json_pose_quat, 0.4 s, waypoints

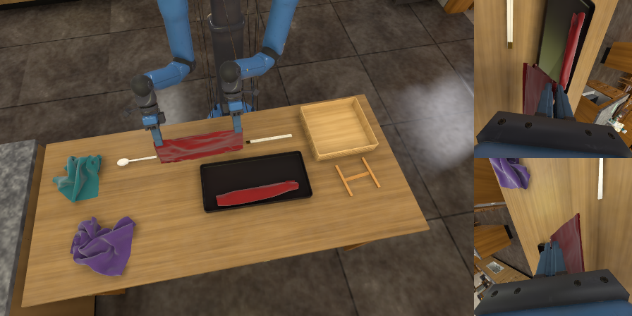R 457 -366 207, 55 0 -83, -83 0 -55, 2. L 456 -54 207, 55 1 -84, 84 0 55, 9. Base. Camera 1028 -145 1121, -44 6 -90, 18 98 -2
{"right": {"position": [0.457, -0.366, 0.207], "rotation": [0.204, -0.678, 0.676, -0.203], "gripper": 0.002}, "left": {"position": [0.456, -0.054, 0.207], "rotation": [0.201, 0.677, 0.679, 0.204], "gripper": 0.009}, "base": [0.000, 0.000, 0.000]}

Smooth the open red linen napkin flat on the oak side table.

{"right": {"position": [0.454, -0.368, 0.178], "rotation": [0.180, -0.685, 0.682, -0.182], "gripper": 0.005}, "left": {"position": [0.453, -0.056, 0.178], "rotation": [0.179, 0.683, 0.685, 0.180], "gripper": 0.008}}
